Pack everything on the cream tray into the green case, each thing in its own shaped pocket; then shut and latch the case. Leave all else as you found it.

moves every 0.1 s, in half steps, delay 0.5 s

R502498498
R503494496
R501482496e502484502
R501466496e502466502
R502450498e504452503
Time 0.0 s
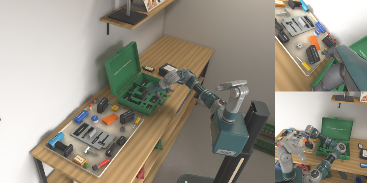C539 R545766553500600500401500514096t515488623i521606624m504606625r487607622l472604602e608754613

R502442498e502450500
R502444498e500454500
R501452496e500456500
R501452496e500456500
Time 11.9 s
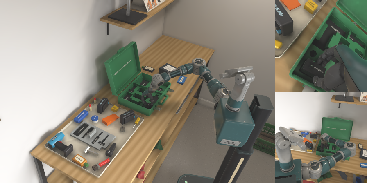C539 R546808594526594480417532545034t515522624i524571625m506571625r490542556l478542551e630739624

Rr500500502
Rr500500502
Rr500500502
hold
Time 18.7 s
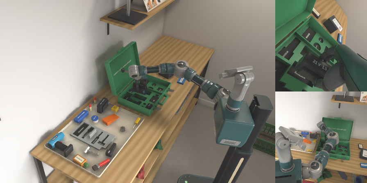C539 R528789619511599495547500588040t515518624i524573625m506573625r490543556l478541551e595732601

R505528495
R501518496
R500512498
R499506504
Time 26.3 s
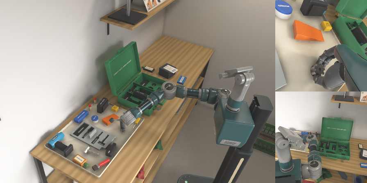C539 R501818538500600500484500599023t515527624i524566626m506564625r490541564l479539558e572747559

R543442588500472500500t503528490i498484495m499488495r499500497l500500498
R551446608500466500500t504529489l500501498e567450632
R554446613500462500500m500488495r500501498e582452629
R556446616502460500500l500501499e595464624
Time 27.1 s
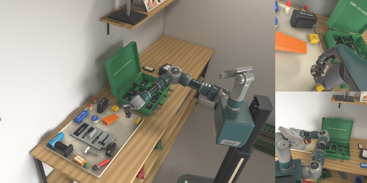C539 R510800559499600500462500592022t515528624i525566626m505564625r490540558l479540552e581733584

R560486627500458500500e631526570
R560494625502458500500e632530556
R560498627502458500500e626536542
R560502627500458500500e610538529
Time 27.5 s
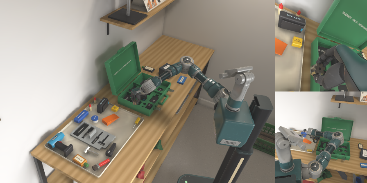C539 R522791584500600500438500578022t515528624i524566626m506564625r490541557l478541551e603727608

R560504627500458500500e601534517
R560510627502458500500e580532510
R560514625502458500500e560526504
R560518625502458500500
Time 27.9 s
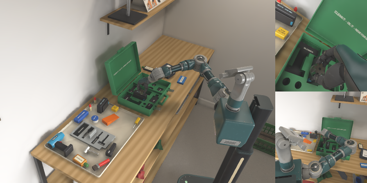C539 R534790610500600500417500556022t515528624i524566626m506564625r490542556l478542551e631732623

R559520622502458502500
R556520616502462502500
R549520602502466500500
R533516568502476500500
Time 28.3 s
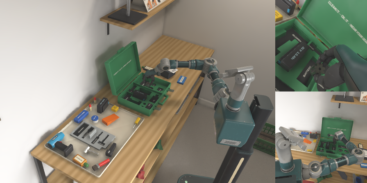C539 R546791637500600500404500529022t515528624i524566626m506564625r490542556l478542551e651739628

R519512535502486500500
R508506510502494500500
R504500501
hold
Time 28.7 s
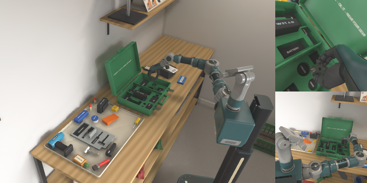C539 R558796662500600499400500502022t515528624i524566626m506564625r490542556l478542551e656741628

hold
hold
R503496495500498500500
R503498496498498500500
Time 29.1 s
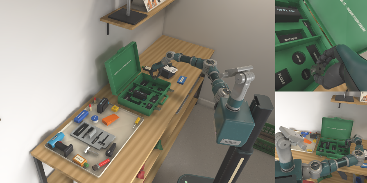C539 R561799670499600500400499493022t515528624i524566626m506564625r490542556l478542551e653742628

R500502498496500499500
R498512498494500499500
R500524498492500500500
R502540500492500500500
R502550500
R500552498498500500500
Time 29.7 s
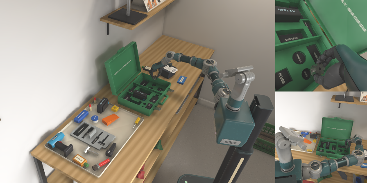C539 R561799670500600499400500492022t515528624i524566626m506564625r490542556l478542551e652742628

R503548496e476508499
R501536496e480502498
R503524496
R503514496
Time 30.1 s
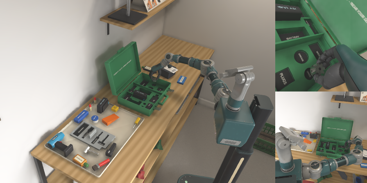C539 R561806670500600494400500492022t515528624i524566626m506564625r490542556l478542551e648743628

R503510496
R503512496t502515496i499491497m500494497
Rt500501500i500501500m500501500
Rt500499500
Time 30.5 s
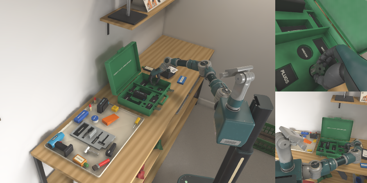C539 R560815670500600493400500492022t515528624i524566626m506564625r490542556l478542551e645744627

R505512495i499502500m500502500
Rt500499499i500502500m500502500
Rt500498499i500503500m500503500
Rt500493500i500507500m500508501r500500503l501498502
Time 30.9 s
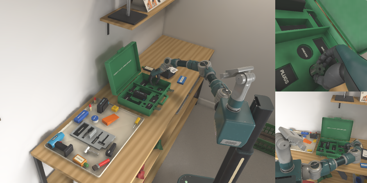C539 R560816670499600494400499492023t516527625i524566626m506563625r490542556l478542551e644744627

Rt500491500i500508499m500510500r500499503l500498506
Rt500494500r500498507
Rt500498500l499501508
Rr500500504l500500509
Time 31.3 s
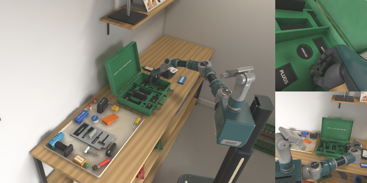C539 R560816671499600495400498493028t515524624i524569626m506566625r490542556l478542551e644744627

Rr499501504l501500508
Ri500499500r499500503l501500507
hold
hold
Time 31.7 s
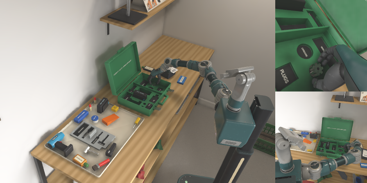C539 R560816671498600495400498493044t515517624i524577625m506576625r491540561l478539555e645744627

R503508496
R503500496
R503482496l500501502
R505456495
R508424491l500500499
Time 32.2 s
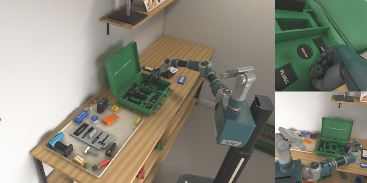C539 R560816670498600495400498493044t515517624i524576625m506576625r490540566l479538563e645744627

R517404487
R538416475l500500498
R562440466
R583468454l500500498
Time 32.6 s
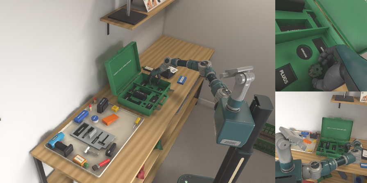C539 R560814671500600494400499492044t515517624i524576625m506576625r490540566l479539564e645744627

R590486449
R574498458l501500498
R549500471
R522500484
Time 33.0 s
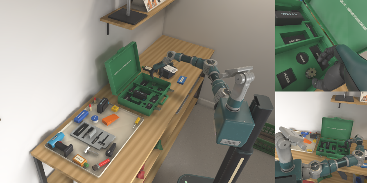C539 R565797668500600494400500492044t515517624i524576625m506576625r490540566l479539563e653742628

Rl500500499
hold
hold
hold
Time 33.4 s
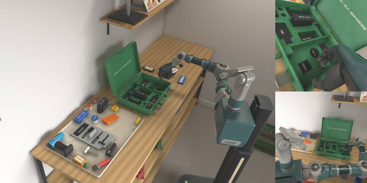C539 R581794659500600494400499493044t515517624i524576625m506576625r490540566l479539561e674747626

B506504501
B517510504
B531518507
B541524510
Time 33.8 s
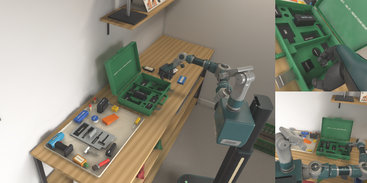C539 R583795658500600493400500492044t515517624i524576625m506576625r490540566l479539560e677748625

B549530512
B554532513
B555533512
B552531512
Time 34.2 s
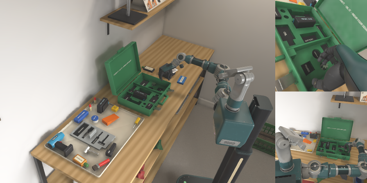C539 R578794656500600493400499492044t515517624i524576625m506576625r490540566l478539560e674748624

B547528511
B539523509
B529517506
B516510504
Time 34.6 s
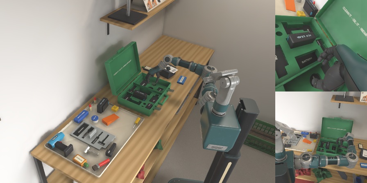C539 R550794643500600493401500488044t515517624i524576625m506576625r490540566l478539560e650748615

hold
hold
hold
hold
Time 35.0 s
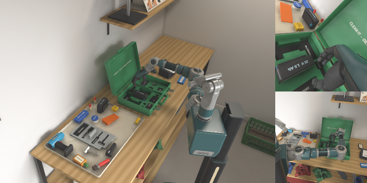C539 R525795632501600493401500485044t515517624i524576625m506576625r490540566l478539560e625748606

hold
hold
hold
hold
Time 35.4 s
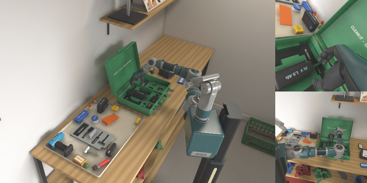C539 R523794630501600493401500485044t515517624i524576625m506576625r490540566l478539560e620748604

R495494483500502500500
R487488465502504500500t500503500i500498500m500498500
R472484435502506500500t500505500i500496500m500496500
R457482412502508500500t500505500i500496500m500496500
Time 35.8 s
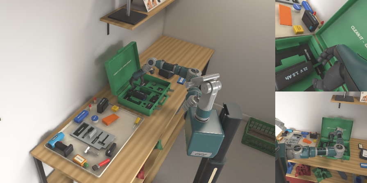C539 R522795630501600493401500485044t515517624i524576625m506576625r490540566l478539560e620748604

R442486392502506500500t500501500i499500500m501500500
R433490386504506501500t500507499i499497500m500497500r500500499l500500499
R429496387504506501500t500501500i500499500m500498500r501500500l501500500
R424500391502506500500t500505499i500498500m500497499
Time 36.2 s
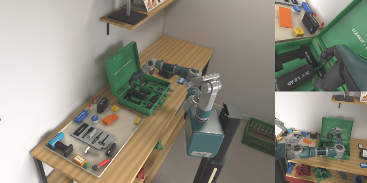C539 R521793626501600494401500487042t515518624i524575625m506575625r490540566l478539560e620748604

R417502399502504500500t501514497i499493499m500493498r500501498l501501498
R406504409502504500500t500502500i500499500m500499500r499500500l500501500
R398506422504506501500t499495501m500502501r500500501l500500501e388478489
R390506437e382474480
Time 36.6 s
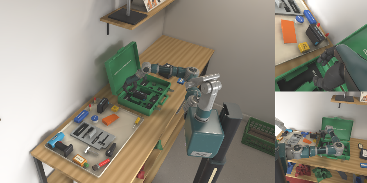C539 R508791604500600496400500492033t515524624i523572625m506572625r490540565l478539559e615746605

R382504457502504502500e378474469
R376506477502504502500e381488461
R374506497502506502500e381494451
R377510512502504500500
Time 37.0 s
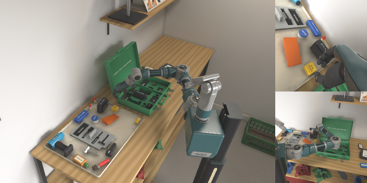C539 R490792585501600497400500495022t516531623i523568625m506568624r490540565l479540559e598742605

R385508525502504502500
R400510529502504502500
R432510525
R464508517
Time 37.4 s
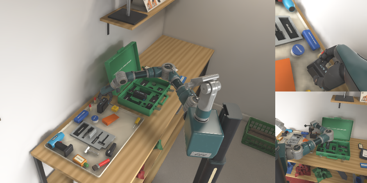C539 R465794577500600499400500498031t514524624i524570625m506571625r490540566l479539560e573737599

R488504510
hold
hold
hold
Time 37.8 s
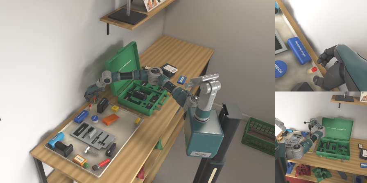C539 R442796581501600499400501501032t514524624i524570625m506571625r490540566l479539560e551739587

hold
hold
R504498499
hold
hold
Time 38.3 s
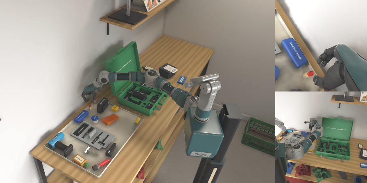C539 R438797583500600500400500501032t514524624i524570625m506571625r490540566l479539560e545741582

hold
R502506498
R502518498
R503534496
R503546496
R502548498
R502542498t501503500i500499500m500498500
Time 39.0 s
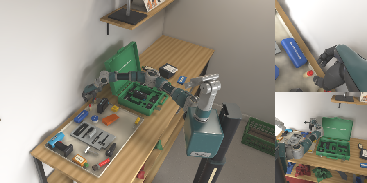C539 R439797584500600500400500501032t514524624i524570625m506571625r490540566l479539560e546741583

R503528496t501505500i500496500m500496500
R503516496m500496500e493502493
Rt500504500i500496500m500496500e491502494
Rt500503500i500496500m500496500
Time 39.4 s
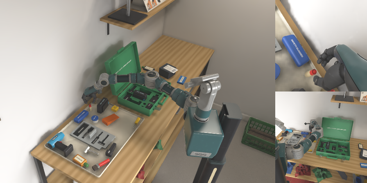C539 R439804584500600500400500501032t514524624i524570625m506571625r490540566l479539560e545744582

Rt500503500i500496500m500496500
Rt500503500i500496500m500496500
Rt500503500i500496500m500496500
Rt500503500i500496500m500495500
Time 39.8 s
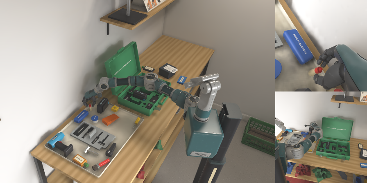C539 R439811584500600500400500501024t515528624i524567625m506567625r490540566l479539560e544747581

Rt500504500i500496500m500495500
Rt500499500i500501500m500495500
Rm500495500
Rt500505498i499497499m500499499r500500499l500500499
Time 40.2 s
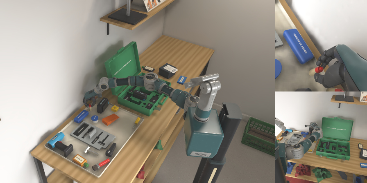C539 R438811584500600500400500501016t515531624i524562625m506562625r490540566l479539560e544747581

Rt500511497i499495499m500499498r500500497l500500497
R503492496t500509498i500496499m500500499
R503480496m500498498r500500497l501500497
R502450498t501508498i499496499m499496498r500500497l501501497
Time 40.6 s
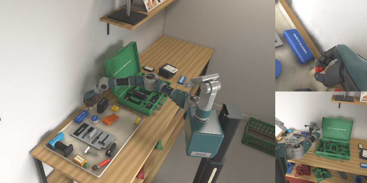C539 R438811584500600500400500501011t515532625i524560625m506557626r490540566l479539560e544747581

R507422497i499495499m499495498
R517402497500504500500m500496499r499500497l500500498
R534400495500506498500t502508498i499494498m500497499r499500497l500500498e530446522
R567422493500514498500t502509498l500500498e561450543
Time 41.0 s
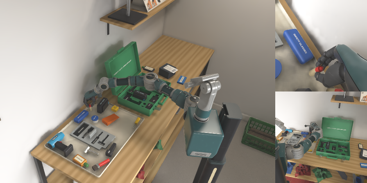C539 R438811584500600500400500501009t515534624i524559625m507558625r490540564l479539558e544747581

R597452493500522500500t502510497i499494498r500501498l500501498
R623476499498530500500t502511496i498493497m500496498r500501498l500501498
R631484500498534500500t502512496
R634490503498536500500r500501499l500501499
